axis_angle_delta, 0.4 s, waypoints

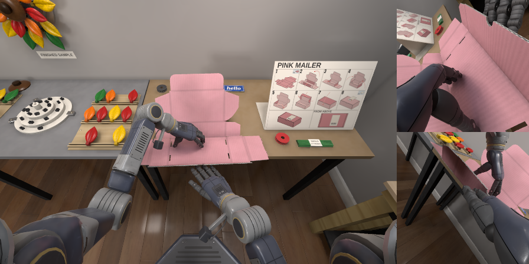R 304 -32 813, 17 10 -98, 86 47 20, 28, tips 56 104 74, 27 144 97, 5 149 107, -16 139 103, -39 120 89. L 510 44 819, 10 -2 -100, -3 100 -2, 96, tips 14 13 123, 20 -106 124, 2 -106 125, -13 -106 122, -28 -104 102. Base. Head 0 52. Camera 103 0 1433, 62 0 -79, 0 -100 0

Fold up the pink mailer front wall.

right position: 5.1 1.0 -0.6; rotation: -0.01 -0.07 -1.00 5.6; gripper: 2.9; thumb: 0.0 0.0 0.0; index: 0.0 -0.1 0.0; middle: -0.2 0.4 -0.5; ring: -0.2 0.9 -1.0; little: -0.1 0.3 -0.4
left position: -0.2 0.2 -1.4; rotation: 0.62 0.77 -0.17 1.7; thumb: 0.4 -0.2 0.1; index: 0.2 0.2 0.0; middle: 0.3 -0.3 0.1; ring: 0.0 0.0 0.0; little: 0.0 0.0 0.0
base: 0.0 0.0 0.0
